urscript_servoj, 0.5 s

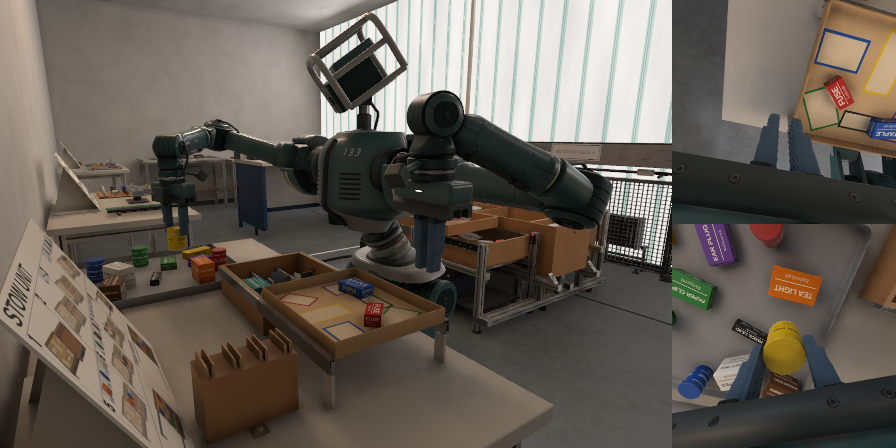R joints 117 51 -114 104 -74 84 25, 450 -248 931, 0 0 -100, -40 92 0, 43. L joints 139 96 -113 117 -82 115 18, 303 447 985, 0 0 -100, -10 -100 0, 12. Torso joints 303. Base. Camera 769 824 1169, -60 -77 -21, -79 62 -1
servoj([2.0458, 0.8961, -1.9905, 1.8236, -1.2998, 1.4663, 0.4434]) # right
rq_move(156) # right
servoj([2.4275, 1.6740, -1.9709, 2.0434, -1.4275, 2.0060, 0.3204]) # left
rq_move(226) # left
set_torso([0.303])
set_base([0.000, 0.000, 0.0000])

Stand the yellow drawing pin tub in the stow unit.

servoj([2.0450, 0.6211, -1.9199, 2.0304, -1.2435, 1.3538, 0.8971]) # right
rq_move(170) # right
servoj([2.4276, 1.6749, -1.9709, 2.0438, -1.4280, 2.0056, 0.3199]) # left
set_base([0.000, 0.000, -0.0001])
